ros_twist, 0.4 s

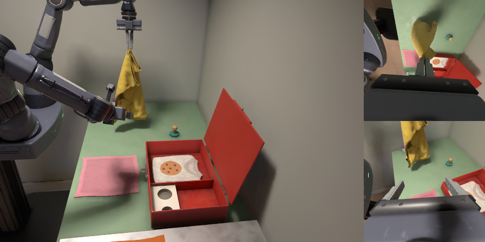R 459 -177 274, 22 80 -56, 96 -27 0, 110. L 514 130 473, 0 -19 -98, 100 0 0, 3. Base. Camera 529 -1135 815, 18 84 -51, 98 -16 7

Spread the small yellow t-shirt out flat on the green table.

right_twist: {linear: {x: 0.003, y: 0.012, z: -0.025}, angular: {x: 0.06, y: -0.01, z: 0.00}}
right_gripper: {position: 0.110}
left_twist: {linear: {x: -0.005, y: 0.004, z: 0.040}, angular: {x: -0.13, y: 0.00, z: 0.00}}
left_gripper: {position: 0.003}
cmd_vel: {linear: {x: 0.000, y: 0.000}, angular: {z: 0.000}}
